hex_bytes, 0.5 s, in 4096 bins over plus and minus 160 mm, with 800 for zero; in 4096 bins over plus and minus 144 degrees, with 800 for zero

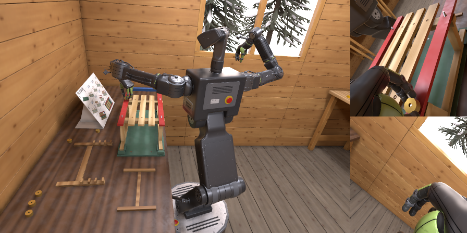R 494 352 1557, 0 100 0, -19 0 98, 34, tips 15 22 125, 24 71 126, 6 72 126, -10 40 66, -22 39 60. L -293 611 1343, 0 100 1, -80 -1 60, 20, tips 14 -29 124, 24 -64 125, 6 -65 125, -10 -43 56, -22 -42 51. Base. Camera 831, 4 48 87, 100 -7 0

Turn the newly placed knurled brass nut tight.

7F87F9800800800800A3B8008008008008008008008008008008008008008008007F38097FF8017FD8FDAFE7FD86980C8037AE8057FF7A980A80180880E800800800800800800
